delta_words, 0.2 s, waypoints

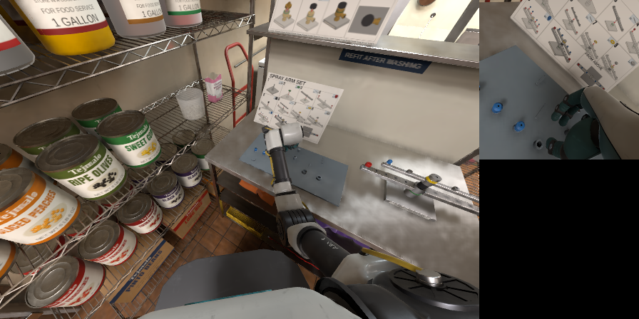R 216 567 545, 0 100 0, 41 0 91, 25, tips 15 27 124, 24 67 125, 6 67 125, -10 40 66, -21 39 60. Base. Camera 1525, 0 76 66, 100 0 0

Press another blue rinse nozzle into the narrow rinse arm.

R left 30 down 9 away 9 ccw 6 open 1t499500500i501502500m500500500r500500500l500500499 B500501500
